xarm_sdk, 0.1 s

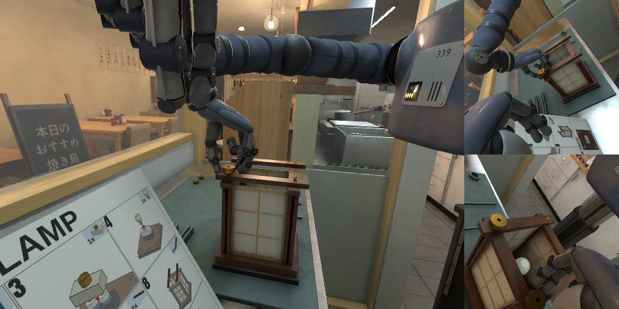R 508 58 240, 0 1 -100, -92 -39 0, 30, tips 15 24 125, 24 69 125, 6 69 126, -10 41 66, -21 39 59. L 521 370 384, 0 0 -100, 0 100 0, 20, tips 15 -29 124, 24 -65 125, 6 -64 125, -10 -40 66, -21 -39 60. Base. Camera 482 520 380, 4 -97 -24, -100 -5 2
right.set_servo_cartesian([508.4, 58.3, 239.8, 179.9, 0.4, -66.8])
right.set_gripper_position(265)
right.move_thumb(15.0, 24.3, 124.7)
right.move_index(24.2, 69.4, 125.0)
right.move_middle(5.9, 69.1, 125.9)
right.move_ring(-10.1, 40.7, 65.7)
right.move_little(-21.3, 38.8, 59.3)
left.set_servo_cartesian([520.8, 370.0, 383.6, -179.9, -0.1, 179.8])
left.set_gripper_position(179)
left.move_thumb(14.8, -29.2, 124.1)
left.move_index(23.6, -64.6, 125.2)
left.move_middle(6.5, -64.2, 125.1)
left.move_ring(-9.8, -40.3, 66.1)
left.move_little(-21.4, -39.1, 59.6)
base.move(0.0, 0.0, 0.0)

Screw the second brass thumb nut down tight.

right.set_servo_cartesian([508.6, 58.0, 239.6, 179.9, 0.4, -66.9])
right.set_gripper_position(169)
right.move_thumb(15.0, 30.3, 123.7)
right.move_index(23.2, 65.4, 125.0)
right.move_middle(5.9, 63.1, 124.9)
right.move_ring(-10.1, 40.8, 65.2)
right.move_little(-21.6, 38.8, 58.6)
left.set_servo_cartesian([520.9, 369.9, 383.7, -179.9, 0.0, 179.9])
left.set_gripper_position(181)
left.move_thumb(14.7, -29.1, 124.5)
left.move_index(23.3, -64.5, 125.7)
left.move_middle(6.5, -64.1, 125.1)
left.move_ring(-9.9, -40.2, 65.3)
left.move_little(-20.8, -39.2, 59.1)
